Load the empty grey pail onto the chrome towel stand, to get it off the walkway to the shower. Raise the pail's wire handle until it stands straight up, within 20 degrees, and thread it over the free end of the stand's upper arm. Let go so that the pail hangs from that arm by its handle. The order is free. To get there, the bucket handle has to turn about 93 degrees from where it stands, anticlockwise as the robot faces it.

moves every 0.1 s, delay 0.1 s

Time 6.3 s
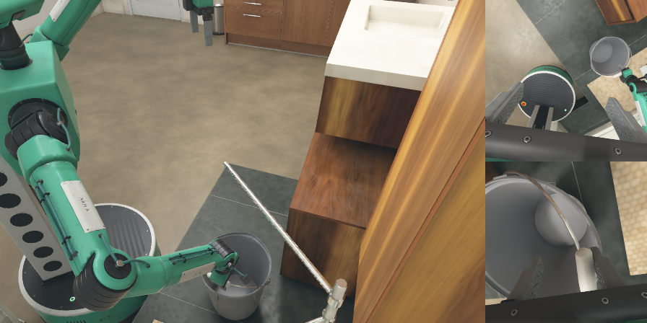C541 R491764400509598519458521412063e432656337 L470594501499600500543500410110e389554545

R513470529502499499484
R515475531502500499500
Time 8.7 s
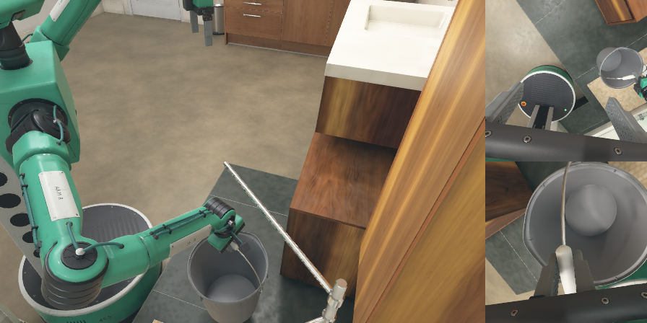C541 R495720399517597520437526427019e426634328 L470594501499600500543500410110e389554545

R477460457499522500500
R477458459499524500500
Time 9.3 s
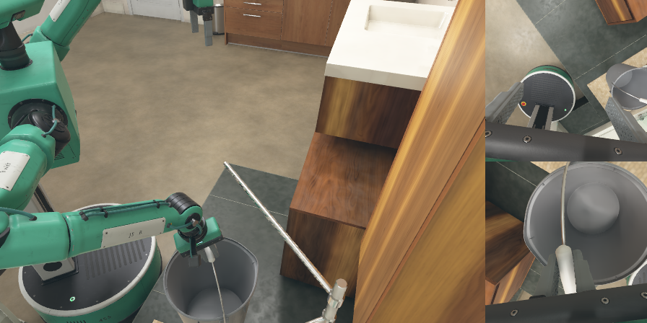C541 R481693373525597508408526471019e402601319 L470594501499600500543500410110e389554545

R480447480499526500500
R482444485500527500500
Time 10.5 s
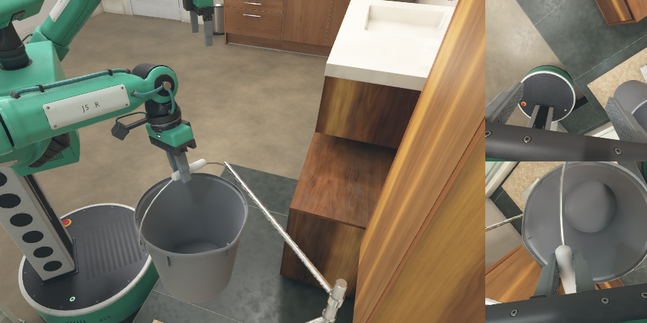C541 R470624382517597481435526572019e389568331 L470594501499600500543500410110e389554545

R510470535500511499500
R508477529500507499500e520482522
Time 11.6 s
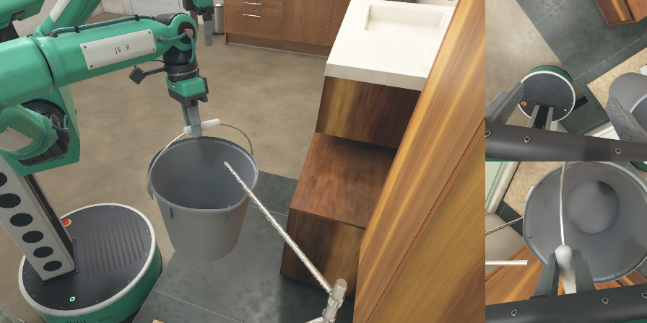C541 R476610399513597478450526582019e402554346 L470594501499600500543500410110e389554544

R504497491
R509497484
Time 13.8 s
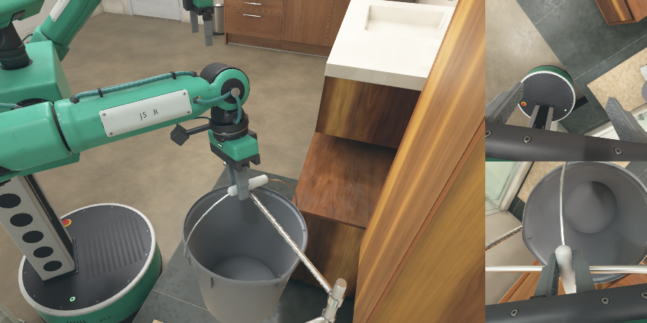C541 R501618360513597478450526583019e409570335 L470594501499600500543500410110e389554545

hold
R499500500500500500523
hold
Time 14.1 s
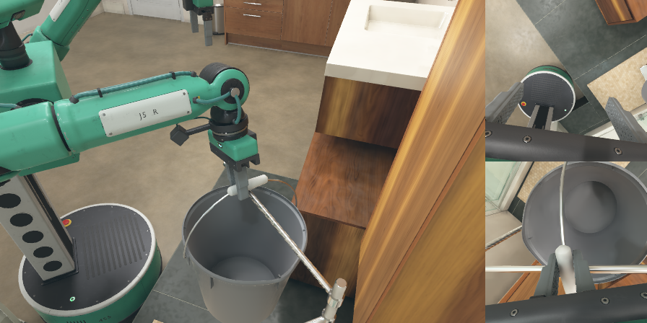C541 R501618360513597478450526583019e409570335 L470594501499600500543500410110e389554545

hold
hold
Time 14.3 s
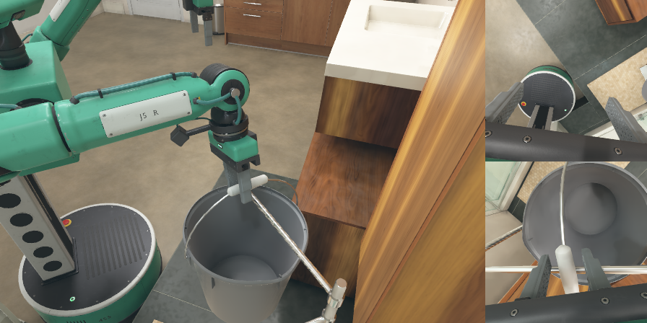C541 R501619360513597478450526583042e409570335 L470594501499600500543500410110e389554545

R498493502
R496482504
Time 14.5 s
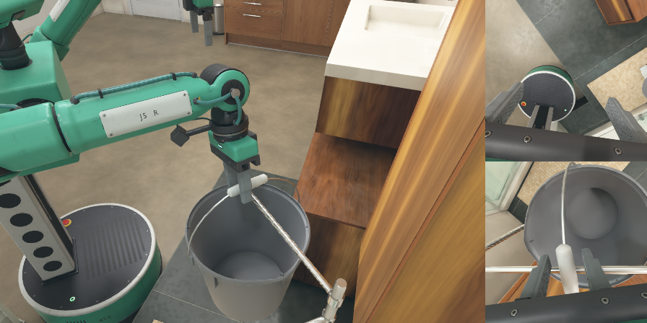C541 R501619360513597478450526583042e409570335 L470594501499600500543500410110e389554545

R493471509500500500531
R489463516
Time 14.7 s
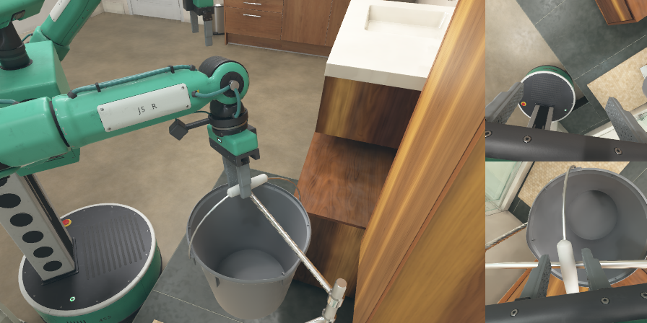C541 R501614361513597478450526583043e408569336 L470594501499600500543500410110e389554545

R485463524500500500540e495478515
R482468531500500500536
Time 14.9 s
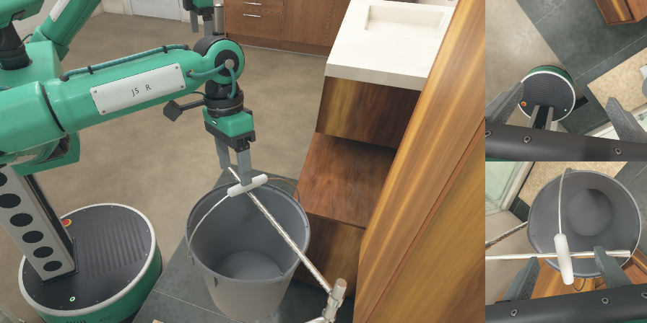C541 R498606365513597478450526583083e407566338 L470594501499600500543500410110e389554545

R481477531500500500516
R484486526
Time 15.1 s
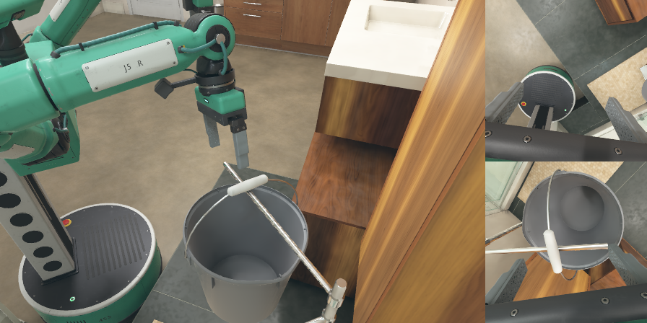C541 R494600372513597478450526583110e406561341 L470594501499600500543500410110e389554545

R489493517500500500500
R494496508
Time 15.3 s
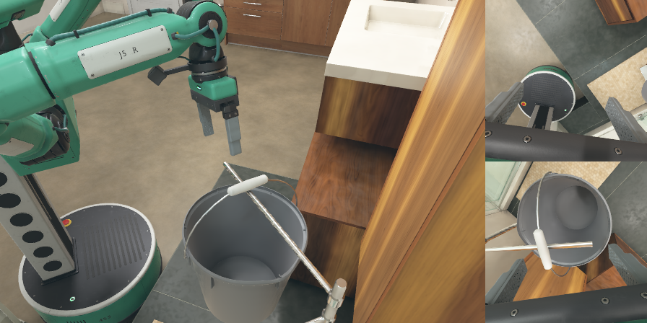C541 R492598377513597478451526583110e404558343 L470594501499600500543500410110e389554545

hold
hold
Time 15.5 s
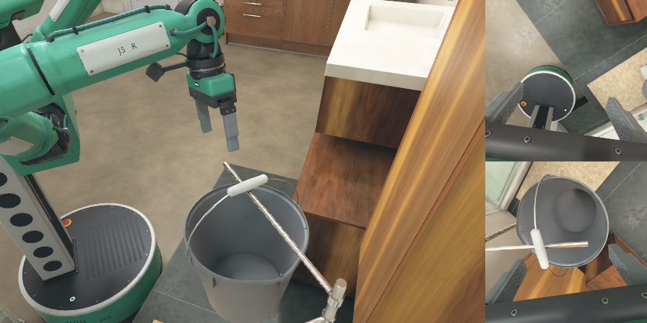C541 R491597378513597478450526583110e404558344 L470594501499600500543500410110e389554544

hold
hold
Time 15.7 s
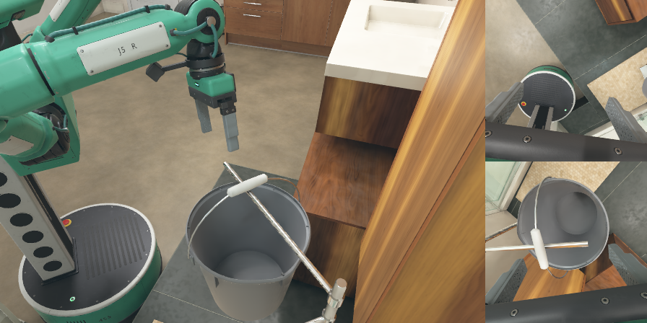C541 R491598378513597478450526583110e404558344 L470594501499600500543500410110e389554544

hold
hold
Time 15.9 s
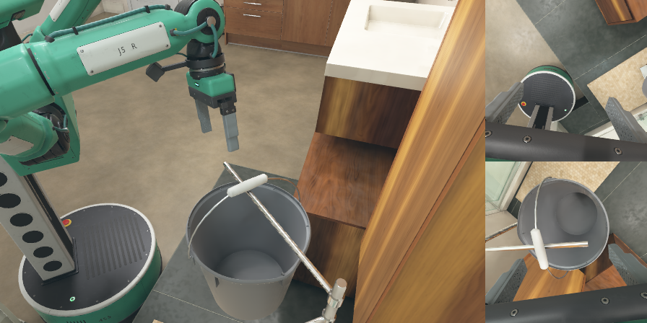C541 R491598378513597478450526583110e404558344 L470594501499600500543500410110e389554545

R498499501
hold
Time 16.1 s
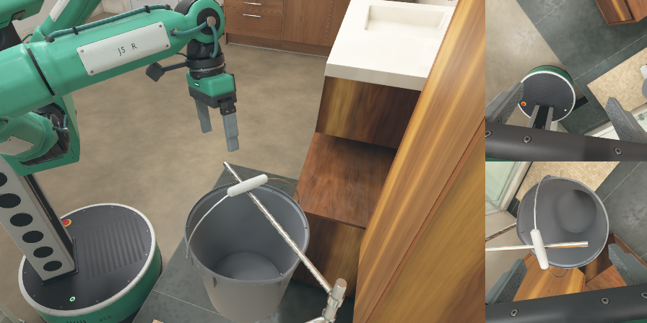C541 R491598378513597478450526583110e404558344 L470594501499600500543500410110e389554545

hold
hold
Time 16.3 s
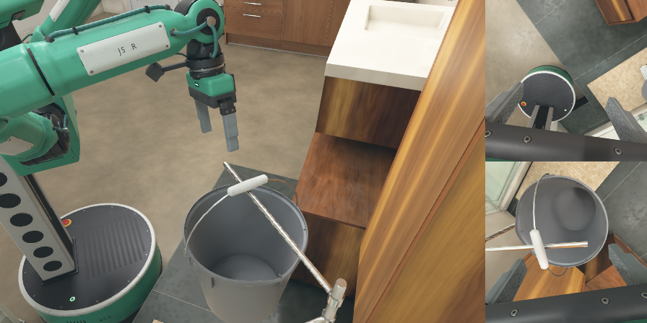C541 R491598378513597478450526583110e404558344 L470594501499600500543500410110e389554545

hold
hold
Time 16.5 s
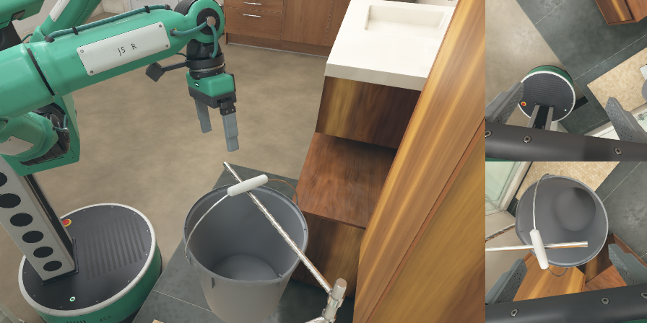C541 R491598378513597478450526583110e404558344 L470594501499600500543500410110e389554545

hold
hold
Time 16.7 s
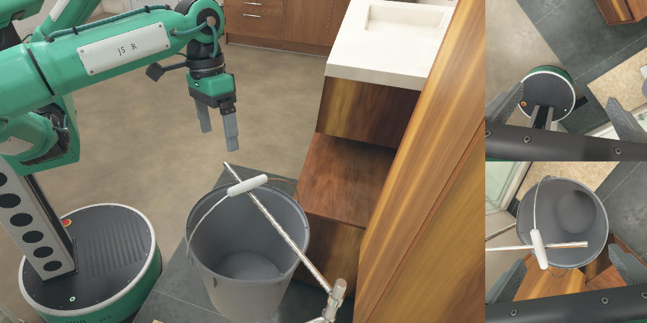C541 R491598378513597478450526583110e404558344 L470594501499600500543500410110e389554545

hold
hold
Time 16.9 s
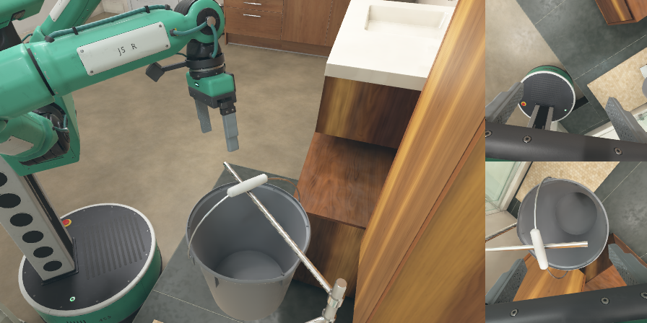C541 R491598378513597478450526583110e404558344 L470594501499600500543500410110e389554545

hold
hold
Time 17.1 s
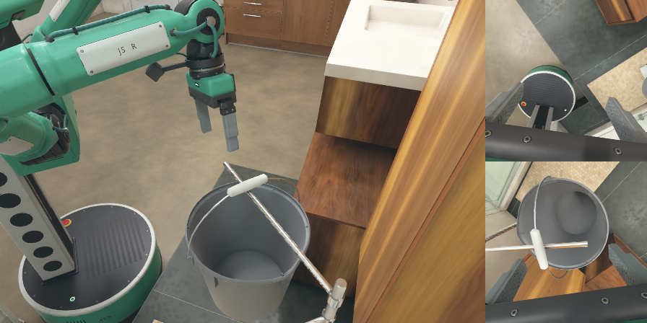C541 R491598378513597478450526583110e404558344 L470594501499600500543500410110e389554545

hold
hold
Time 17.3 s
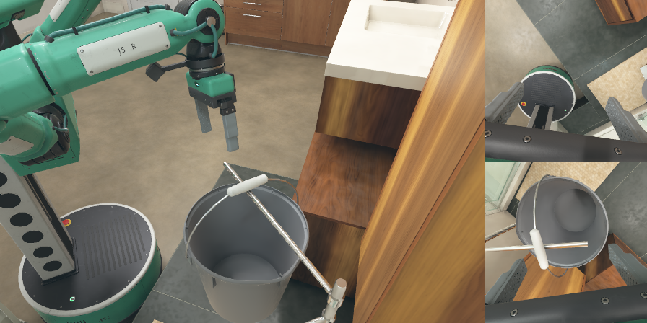C541 R491598378513597478450526583110e404558344 L470594501499600500543500410110e389554545

hold
hold
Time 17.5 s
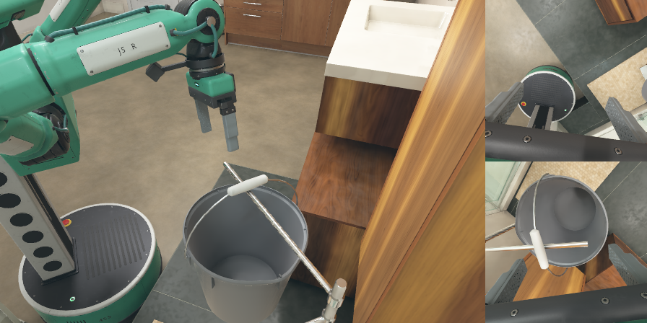C541 R491598378513597478450526583110e404558344 L470594501499600500543500410110e389554545

hold
hold
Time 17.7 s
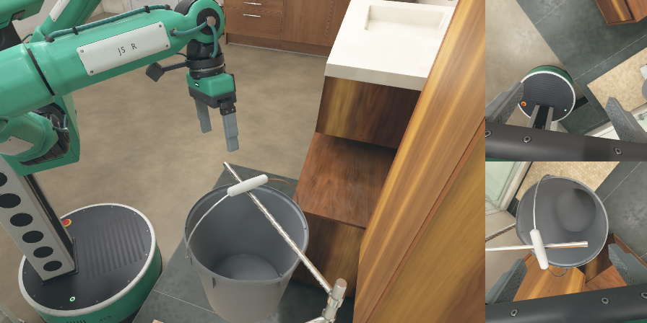C541 R491598378513597478450526583110e404558344 L470594501499600500543500410110e389554545

hold
hold
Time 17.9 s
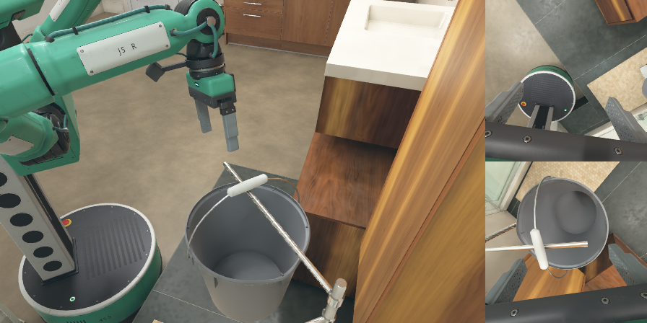C541 R491598378513597478450526583110e404558344 L470594501499600500543500410110e389554545

hold
hold
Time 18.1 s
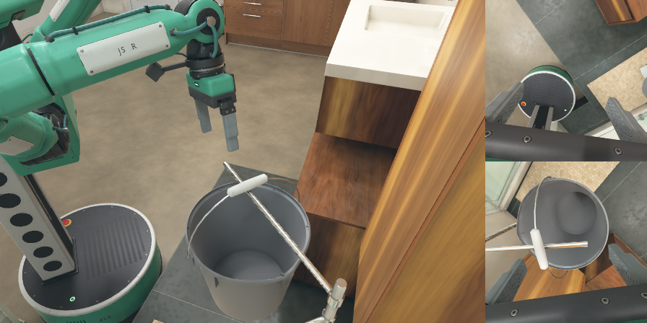C541 R491598378513597478450526583110e404558344 L470594501499600500543500410110e389554545

hold
hold
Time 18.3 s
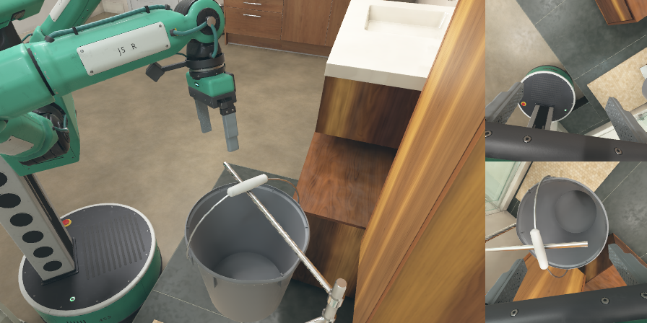C541 R491598378513597478450526583110e404558344 L470594501499600500543500410110e389554545

hold
hold
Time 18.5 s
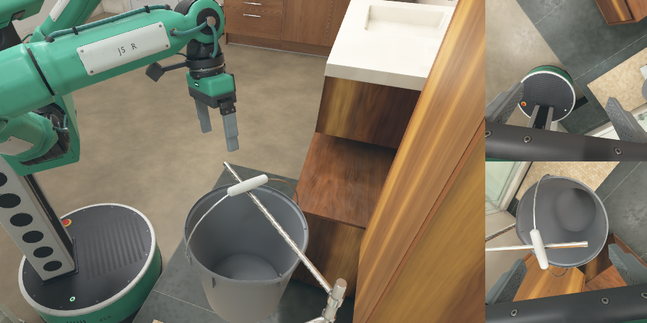C541 R491598378513597478450526583110e404558344 L470594501499600500543500410110e389554545

hold
hold
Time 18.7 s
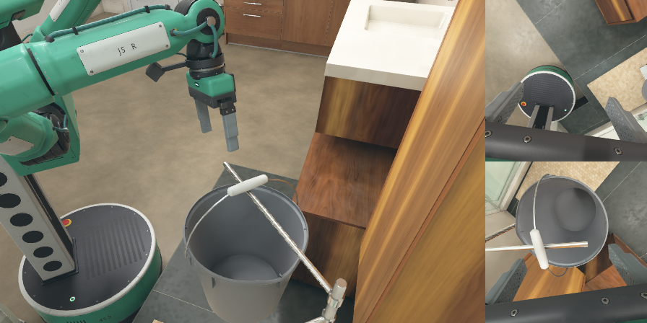C541 R491598378513597478450526583110e404558344 L470594501499600500543500410110e389554545

hold
hold
